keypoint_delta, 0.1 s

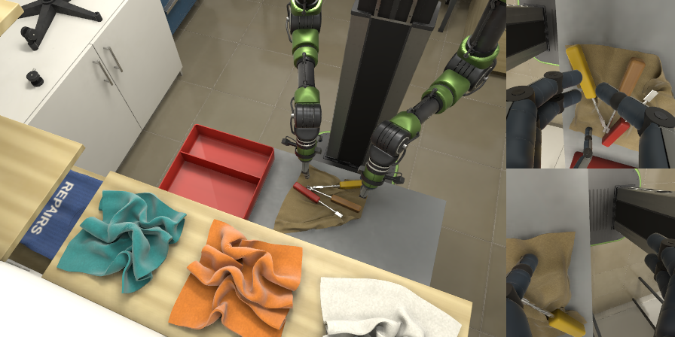R 116 1145 664, 21 94 26, 30 -32 90, 117, tips 0 -68 146, 12 67 147, -12 67 147. L 266 1089 529, 0 98 22, -37 20 -91, 14, tips 0 14 142, 12 -17 145, -12 -16 145. Base. Camera 1183, -7 88 48, 100 8 0

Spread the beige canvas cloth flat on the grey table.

R500504499500501501501494508t500499500i500500500m500500500 L493497486494502488500503497t500508503i500496502m500495502 B500500500
